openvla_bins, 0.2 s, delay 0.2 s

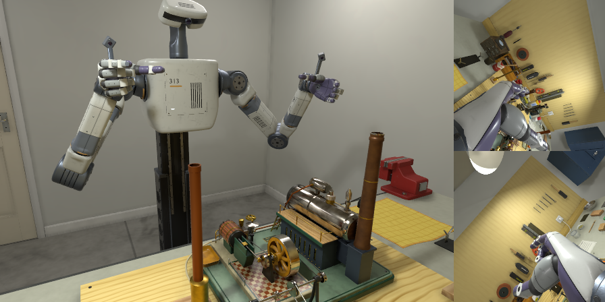R -171 -171 591, 92 2 -40, -40 15 -90, 58, tips 15 -4 124, 15 96 125, 6 44 75, -10 40 66, -22 39 60. L 287 -216 901, -60 10 -79, -76 -39 52, 96, tips 15 12 123, 21 -106 124, 4 -106 125, -13 -107 122, -28 -104 102. Camera 462, 0 -97 -26

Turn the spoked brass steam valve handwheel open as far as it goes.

150 154 146 148 115 157 104 128 126 128 128 131 128 128 128 128 128 128 128 128 128 128 128 128 128 128 128 128 255 128 128 128 128 128 128 128 128 128 128 128 128 128 128 128
